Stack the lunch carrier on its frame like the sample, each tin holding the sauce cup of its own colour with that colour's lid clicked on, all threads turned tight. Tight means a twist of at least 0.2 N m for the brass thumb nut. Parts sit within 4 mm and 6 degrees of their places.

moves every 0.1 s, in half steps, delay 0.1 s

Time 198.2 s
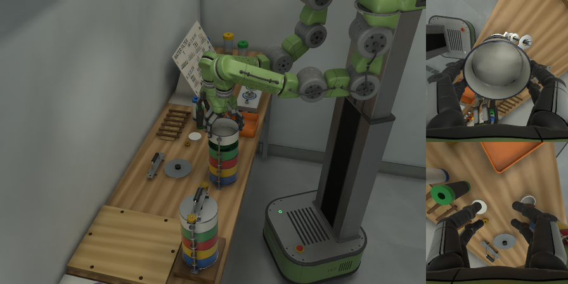C540 R493774623500600500571500429053t519466647i518535647m482535647r482465647e565724649 L505748564500600500406500466106t519561647i518440647m482440647r482561647e581702565

hold
hold
L502498499
L504498498
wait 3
L500504500
L500512500
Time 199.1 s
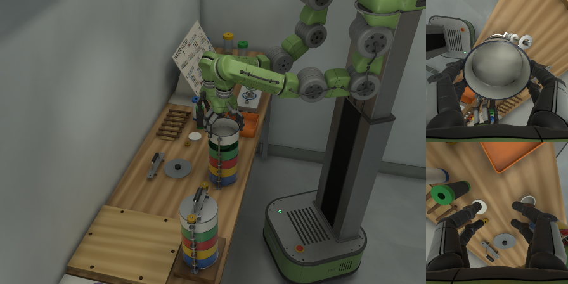C540 R493774623500600500571500429053t519466647i518535647m482535647r482465647e565724649 L505748564500600500406500466106t519561647i518440647m482440647r482561647e581702565

L500516500
L503518501
L503510501t499491501i501514501m501516501r501483502
hold
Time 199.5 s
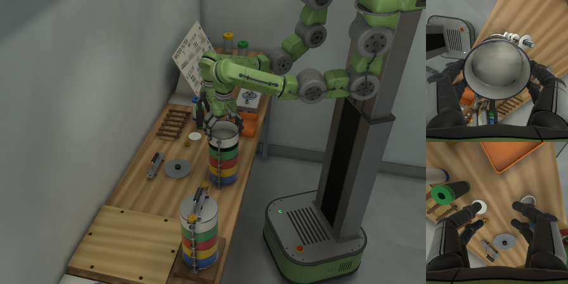C540 R493774623500600500571500429053t519466647i518535647m482535647r482465647e565724649 L505752564500600500406500466106t519561647i518440647m482440647r482561647e581704565

hold
L502506499
L502514499
L502516499
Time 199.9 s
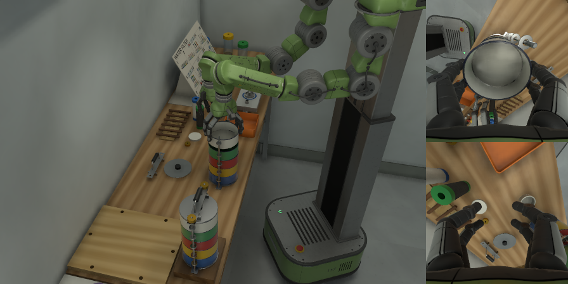C540 R493774623500600500571500429053t519466647i518535647m482535647r482465647e565724649 L505754564500600500406500466106t518561647i518440647m482440647r482561647e581705565

L503514501
hold
L503500501
hold
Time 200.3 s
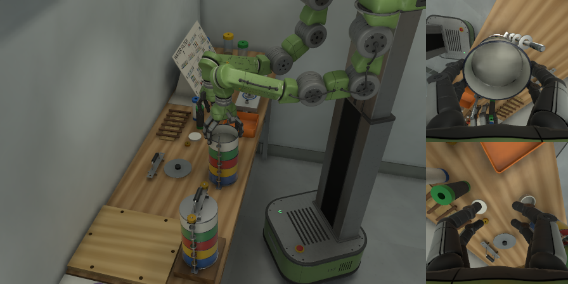C540 R493774623500600500571500429053t519466647i518535647m482535647r482465647e565724649 L505756564500600500406500466106t518561647i518440647m482440647r482561647e581706565

hold
R479502507500504500500t500494500i500505500m500505500r500495500 L504500498t500496501i500507501m500508501r500491501
R453508513501510502500t500490500i500509500m500509500r500491500 Lt500499500i500500501m500500501r500500501
R434520519501524502500 L502498499t500501500i500499500m500499500r500501500
R429538521500534500500 L500490500t500502500i500499500m500499500r500501500
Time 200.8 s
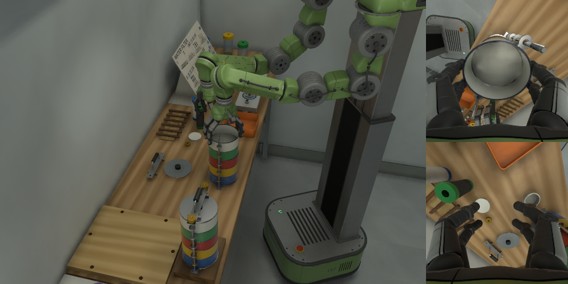C540 R487776625500600500567500425066t519458647i518540647m482541647r482459647e558723648 L505756564500600500406500466108t518562647i518438647m482438647r482562647e581706565

R442564517498530501500 L501464502t500502500i500499500m500499500r500502500e494476500
R463582511499522503500 L502434499t500503500i500498500m500498500r500503500e497456499
R485572506e484506498 L508416492t500507500i500491500m500491500r500508500e494450496
R499548503500504504500e493500499 L512416478t500510500i500489500m500489500r500510500
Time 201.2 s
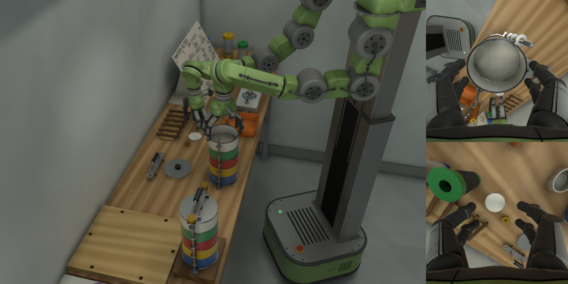C540 R475791628501600500551499414071t519456647i518543647m482543647r482457647e549723648 L505747564500600500406500466114t518565647i518436647m482436646r482565647e581699565

R504524500 L520460440t500507500i500493500r500507500
L529510403i500498500
L531542387
L530552384
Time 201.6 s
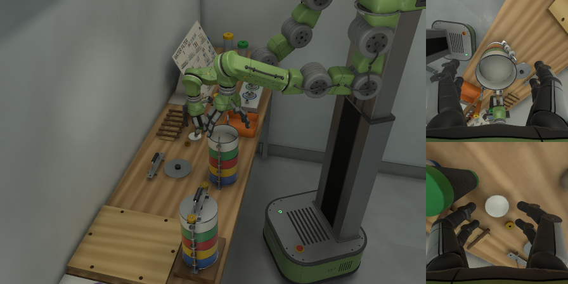C540 R475796628500600500550500413071t519456647i518543647m482543647r482457647e550723648 L509741549500600500406500466126t518574647i518426647m482426646r482574647e584698559

L532556385
L533554387
L533554391
L530550395
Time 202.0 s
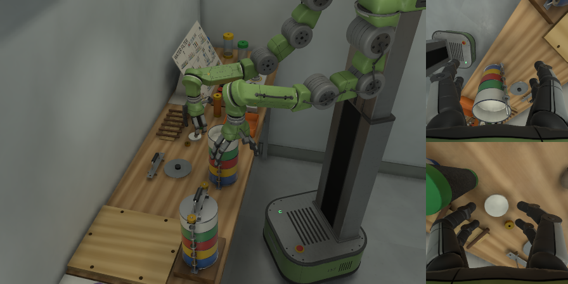C540 R475796628499600500550500413071t519456647i518543647m482543647r482457647e550723648 L515754523500600501406501466126t518574647i518426647m482426646r482574647e587703550

L526540416
L519528440
L509514470
hold
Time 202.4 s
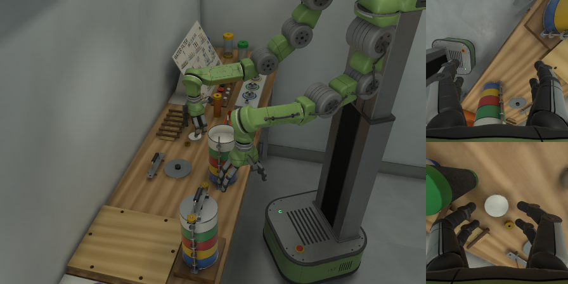C540 R475796628499600500550500413071t519456647i518543647m482543647r482457647e550723648 L520762507500600501406500466126t518574647i518426647m482426646r482574647e587705545

hold
hold
hold
hold
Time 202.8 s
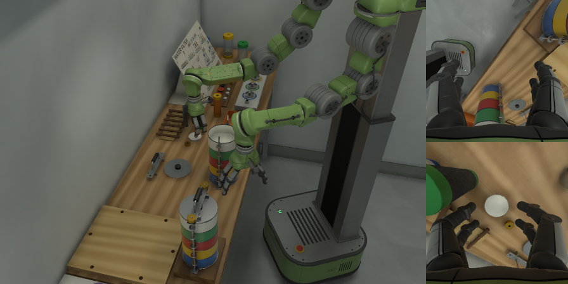C540 R475796628499600500550500413071t519456647i518543647m482543647r482457647e550723648 L520762507500600500406500466126t518574647i518426647m482426646r482574647e587706545

R501524502t500505500i500495500m500495500r500505500
R499546503
R501548502499502498500t500505500i500495500m500495500r500505500
R501538502t500505500i500495500m500495500r500505500
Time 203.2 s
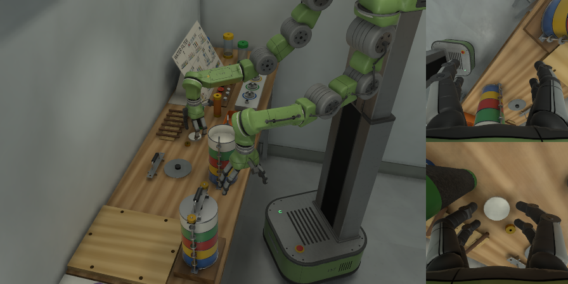C540 R475802628500600500550500413063t519460647i518539647m482540647r482460647e548723648 L520762507500600500406500466126t518574647i518426647m482426646r482574647e587706545

R503522501t500505500i500495500m500495500r500505500
R503506501501500502500t500505500i500495500m500495500r500505500
Rt500505500i500495500m500495500r500505500
Rt500505500i500495500m500495500r500505500
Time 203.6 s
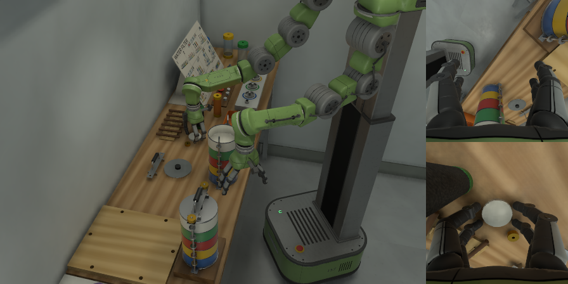C540 R475806628500600500549500413052t519466647i518535647m482536647r482465647e547723647 L520762507500600500406500466126t518574647i518426647m482426646r482574647e587706545

R503502503t500505500i500495500m500495500r500505500
Rt500505500i500495500m500495500r500505500
Rt500505500i500495500m500495500r500505500
Rt500501500i500499500m500495500r500505500
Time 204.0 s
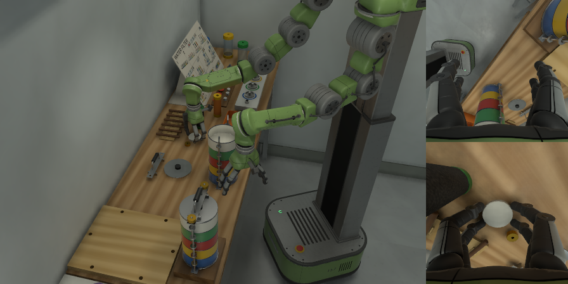C540 R475806628500600500549500413043t519472647i518531647m482533647r482471647e547723647 L520762507500600500406500466126t518574647i518426647m482426646r482574647e587706545

Rt500503499i500495499m500495499r500504499
Rt500506498i500489498m500490498r500508498
hold
Ri500491498
R503498503
R503482503500496500500
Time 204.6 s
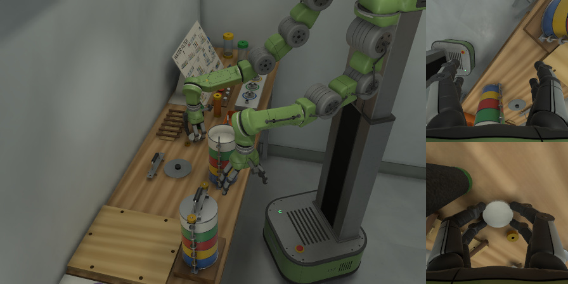C540 R475806628500600500549500413040t519473646i518530646m482532646r482472646e547723647 L520762507500600500406500466126t518574647i518426647m482426646r482574647e587706545

R509464496500492500500
R533452475500482500500
R559450454502470499500 L504498500
R582458438502462499500
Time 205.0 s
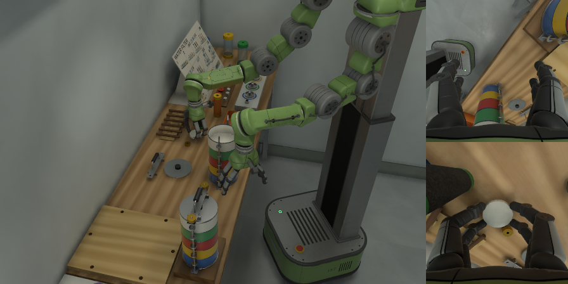C540 R479798624500600500558500419040t519473646i518530646m482532646r482472646e555726647 L520762507500600500406500466126t518574647i518426647m482426646r482574647e587706545

R597468425500460500500
R602476421499460498500
R596478423499462498500
R575484441499470498500
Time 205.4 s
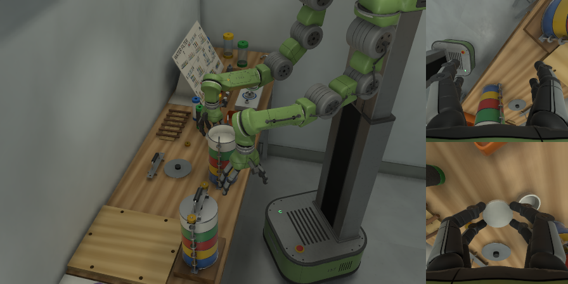C540 R499792608499600501579501439040t519473646i518530646m482532646r482472646e569730645 L520762506500600500406500466126t518574647i518426647m482426646r482574647e587706545

R553490461499480498500
R527496480499490498500
R510498494
hold
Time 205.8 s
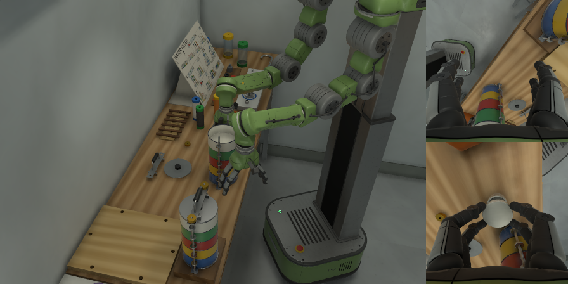C540 R508790601500600501586501449040t519473646i518530646m482532646r482472646e572730644 L520762506500600500406500466126t518574647i518426647m482426646r482574647e587706545

hold
R497518503
R495538504
R498542505
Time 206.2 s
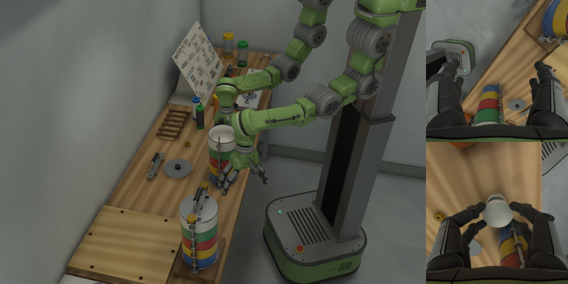C540 R508793601500600500586500449040t519473646i518530646m482532646r482472646e572731644 L520762507500600500406500466126t518574647i518426647m482426646r482574647e587706545

R502538504
R501528502
R503522503
hold
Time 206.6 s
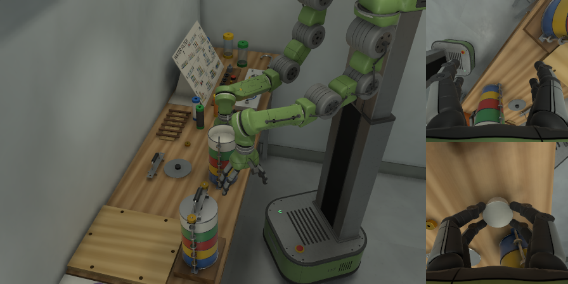C540 R508800601500600500586500449040t519473646i518530646m482532646r482472646e572732644 L520762506500600500406500466126t518574647i518426647m482426646r482574647e587706545

R503502501
hold
R501500502
Rt499507498i500489498m500490498r500510497
R501502502t499512496i500482495m500482495r500518494
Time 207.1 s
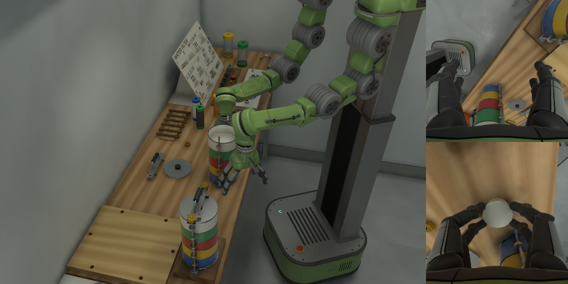C540 R508801601500600500586500449040t519473646i518530646m482531646r482472646e572732644 L520762507500600500406500466126t518574647i518426647m482426646r482574647e587706545

Rt499516495i500476493m500477493r500523493
R501504502
R501508502m500477494
R501510502t500515495
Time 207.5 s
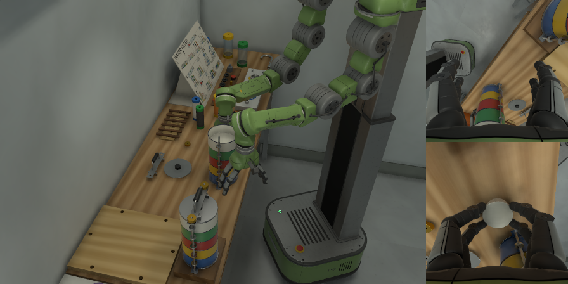C540 R508802601500600500586500449039t519474646i518529646m482531646r482473646e572732644 L520762507500600500406500466126t518574647i518426647m482426646r482574647e587706545

R501514502
R502518504
R503520503
hold
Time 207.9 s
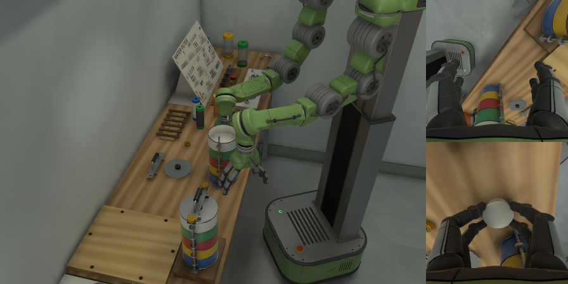C540 R508802601500600500586500449038t519475646i518529646m482530646r482473646e571732644 L520762507500600500406500466126t518574647i518426647m482426646r482574647e587706545

hold
hold
hold
R504500505t499512497i500481495m500481496r500518495
R504480505t499510497i500483496m500484496r500515496
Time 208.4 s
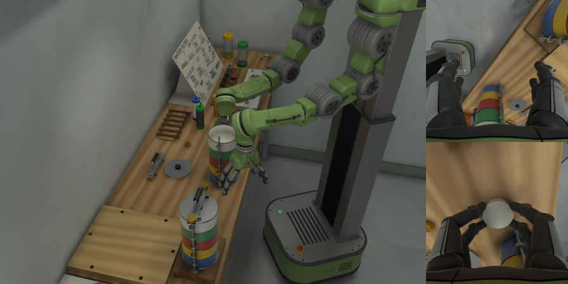C540 R507802601500600500586500449038t519475646i518529646m482530646r482473646e571732644 L520762507500600500406500466126t518574647i518426647m482426646r482574647e587706545

R503462503t499505499i500491498m500491498r500508498
R503448501
R505452502
R503462501
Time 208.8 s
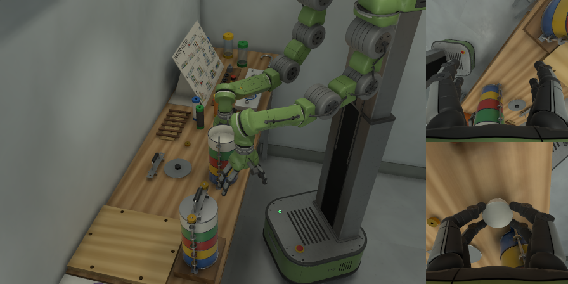C540 R508794601500600500586500449040t519473646i518529646m482531646r482472646e572731644 L520762506500600500406500466126t518574647i518426647m482426646r482574647e587706545

R503480501
hold
hold
hold
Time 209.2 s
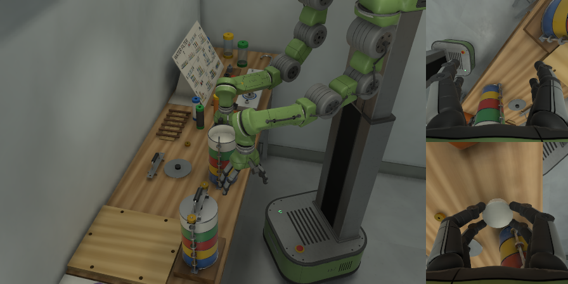C540 R508791601500600500586500449040t519473646i518529646m482531646r482472646e572730644 L520762507500600500406500466126t518574647i518426647m482426646r482574647e587706545

hold
R502498504
R502480504
R501452502
